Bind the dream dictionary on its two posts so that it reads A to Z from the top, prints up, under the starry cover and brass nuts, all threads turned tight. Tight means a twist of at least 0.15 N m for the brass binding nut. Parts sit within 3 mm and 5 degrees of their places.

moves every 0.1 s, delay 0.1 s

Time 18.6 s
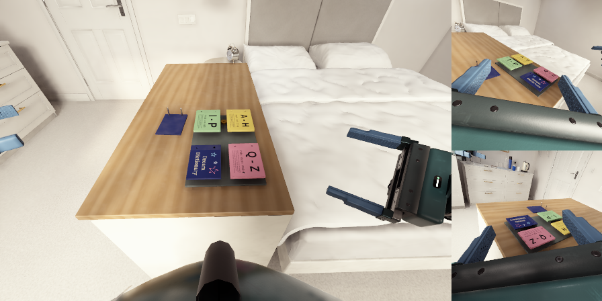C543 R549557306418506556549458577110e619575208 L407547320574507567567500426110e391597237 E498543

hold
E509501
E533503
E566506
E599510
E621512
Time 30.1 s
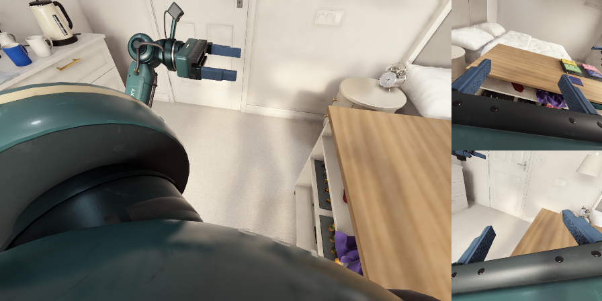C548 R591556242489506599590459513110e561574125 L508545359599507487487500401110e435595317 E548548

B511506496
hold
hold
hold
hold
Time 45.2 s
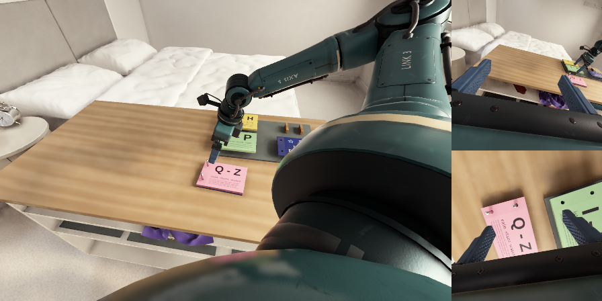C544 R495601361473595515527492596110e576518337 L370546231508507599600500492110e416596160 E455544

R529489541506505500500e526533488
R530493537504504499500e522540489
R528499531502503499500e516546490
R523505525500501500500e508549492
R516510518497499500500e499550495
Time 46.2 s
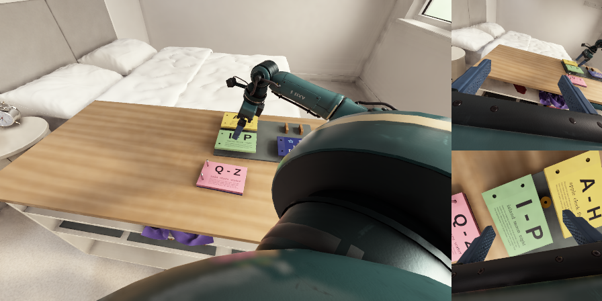C544 R510603387472595516527492596110e583563330 L370546231508507599600500492110e416596160 E455544

R484508496495493501500e479521503
R487505496497494501500e484514503
R491503497498496500500e489509501
hold
hold
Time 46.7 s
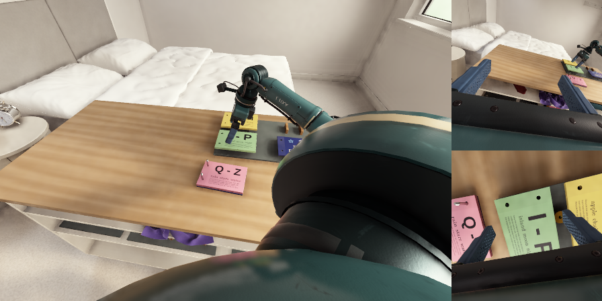C544 R503606385469595505516500599110e572574332 L370546231508507599600500492110e416596160 E455544

R500500500
hold
hold
R498504500500500501500
R494511500
R494516500
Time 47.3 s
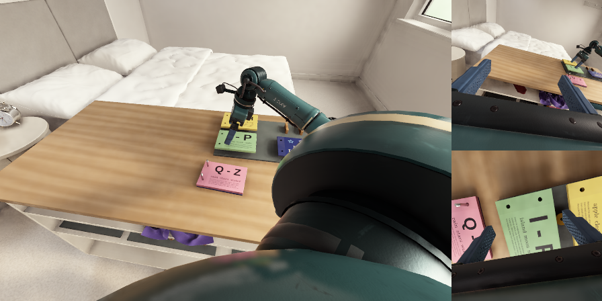C544 R502608385469595505515500599110e572574332 L370547231508507599600500492110e416596160 E455544

R496516501
R498514501
R499512500
R500508500
hold
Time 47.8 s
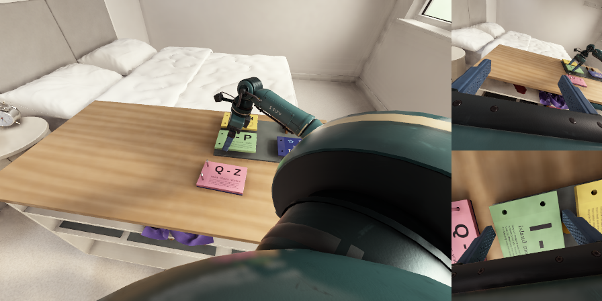C544 R500615385469595504515500599110e570577331 L370547231508507599600500492110e416596160 E455544

hold
R500500500501500500460
R500500500501500500460
R501500500500500500460
R500500500500500500490
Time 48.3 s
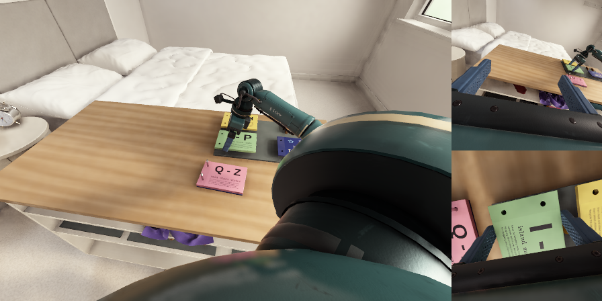C544 R500616385469595505515500599105e571578330 L370547231508507599600500492110e416596160 E455544

R500500500500500500490
R500500500500500500490
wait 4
R500492500
R500483498
R499477490500501500500
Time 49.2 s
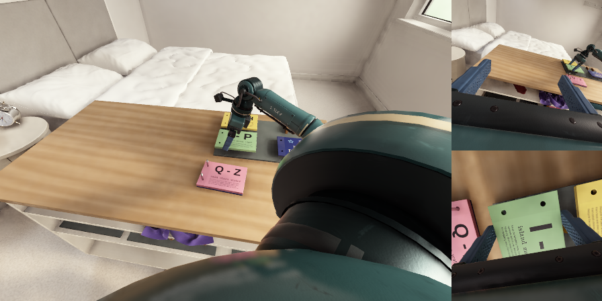C544 R500614385469595505515500599104e571577330 L370547231508507599600500492110e416596160 E455544

R497477480e507497498
R497485467499501500500e511502492
R496496456499502500500
R495502450500503499500
R495502451500503499500
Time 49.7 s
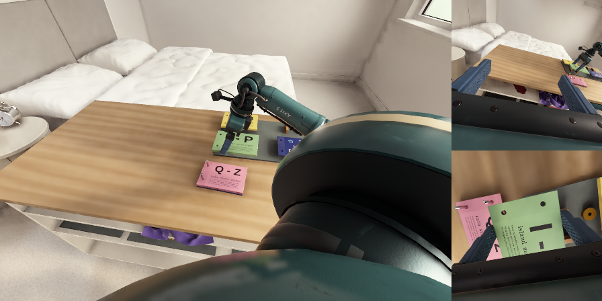C544 R499606369468595506519500598104e576576328 L370546231508507599600500492110e416596160 E455544

R496502455
R497502461499501500500e506508488
R498501471499502500500
R498501481
R499501490
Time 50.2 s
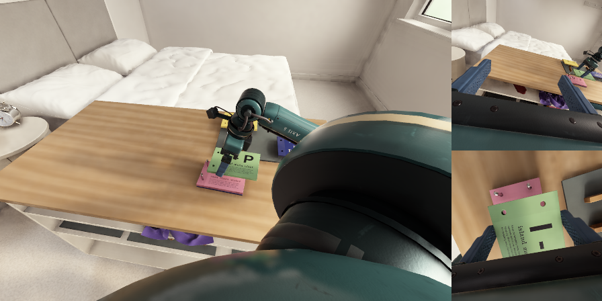C544 R497607349469595508523500597104e581579321 L370547231508507599600500492110e416596160 E455544

hold
hold
hold
R492501501
R484503501
R480504502
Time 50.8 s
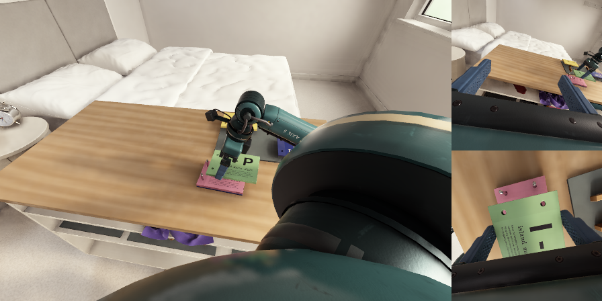C544 R496607347469595507523500597104e580580321 L370547231508507599600500492110e416596160 E455544

R481505502
R487506501
R494507501
R499508500
R500509500
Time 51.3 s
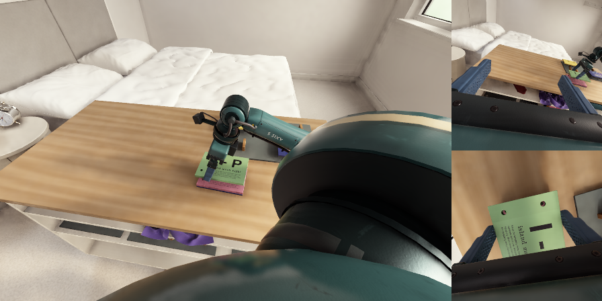C544 R488610348469595507523500597104e574583324 L370547231508507599600500492110e416596160 E455544

R500512500
R500515500
R501516500
R500513500
R500508500
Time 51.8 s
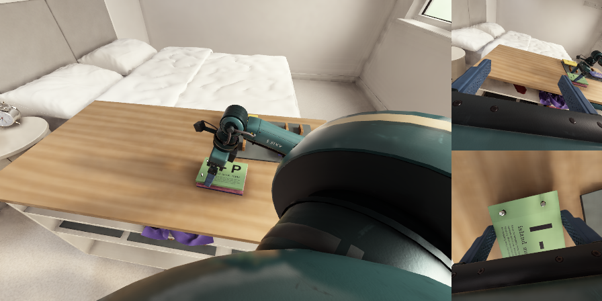C544 R488617348469595507523500597104e575585322 L370547231508507599600500492110e416596160 E455544

hold
R501501500
hold
R501501500500500499510
hold
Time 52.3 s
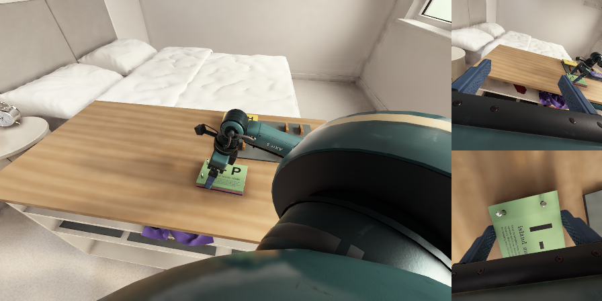C544 R488619348468595508523500597105e575585321 L370547231508507599600500492110e416596160 E455544

hold
hold
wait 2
R499491500
R500481501e496498505
R502472506
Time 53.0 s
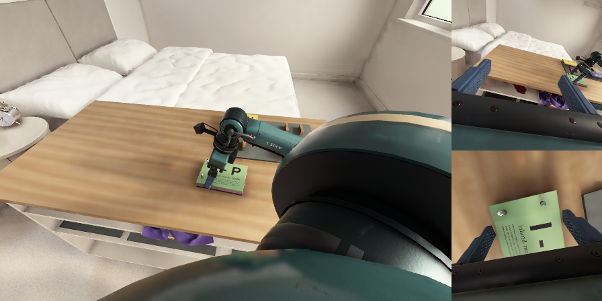C544 R488617348469595508523500597110e575585322 L370547231508507599600500492110e416596160 E455544

R504468514
R508474530500499501500
R512486543500498502500
R514493549
R514496550500498501500e495492509
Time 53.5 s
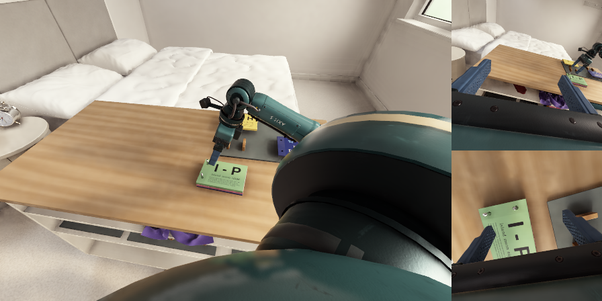C544 R492605362468594507521500598110e574579327 L370546231508507599600500492110e416596160 E455544

R514497550e492494509
R515499550501499501500e490494510
R515500550501499501500
R515502550501499501500
R515503550501499501500
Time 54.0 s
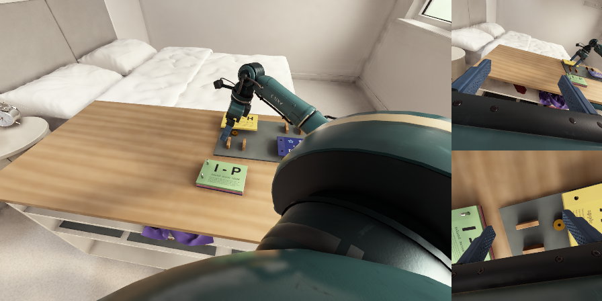C544 R500604390466594506518501598110e569574333 L370547231508507599600500492110e416596160 E455544

R515504549501499501500
R513504545501499501500
R512504539
R509503529501500500500
R506503520
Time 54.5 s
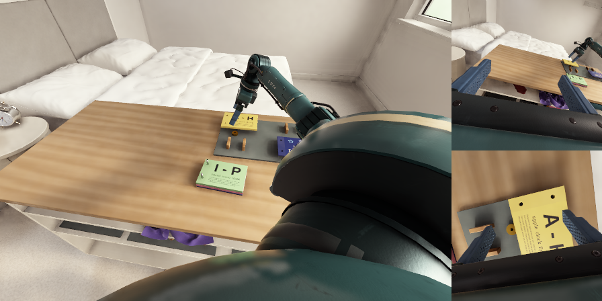C544 R507606413465593505515501599110e557568341 L370547231508507599600500492110e416596160 E455544

R502502510501500500500
R500501503
hold
hold
R496507502
R493513503
